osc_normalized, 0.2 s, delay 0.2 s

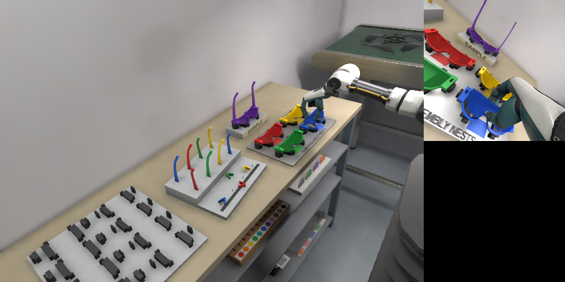R 511 -515 50, 2 1 -100, 100 -9 2, 19, tips 15 26 125, 24 60 126, 6 60 126, -10 41 58, -22 41 52. Base. Camera 182 566 697, 51 -65 -56, -82 -57 -9

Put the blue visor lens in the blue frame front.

[0.000, 0.000, 0.000, 0.000, 0.000, 0.000, 0.91, 0.000, 0.000, 0.000, 0.000, 0.000, 0.000, 0.000, 0.000, 0.000, 0.000, 0.000, 0.000, 0.000, 0.000, 0.000, 0.000, 0.000, 0.000]
